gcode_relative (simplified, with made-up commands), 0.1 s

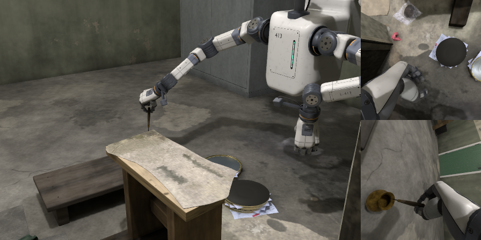R 422 -535 214, -27 -45 -85, 84 -54 2, 3, tips 17 34 125, 16 57 126, 6 45 63, -10 43 56, -22 42 51. L 198 198 278, -51 -55 -66, -44 -49 75, 22, tips 15 -29 124, 21 -65 125, 4 -66 125, -13 -66 122, -27 -68 109. Camera 1148 985 864, -47 -79 -39, -86 52 -2

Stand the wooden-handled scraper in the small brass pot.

T1 G91 G1 X-1.9 Y2.1 Z-3.8 A0.0 B0.0 C0.0 S0.5
T1 M100 (middle) 0.0 -0.2 1.1
T1 M100 (ring) 0.0 0.0 1.0
T2 G91 G1 X0.0 Y0.0 Z0.0 A0.0 B0.0 C0.0 S22.1
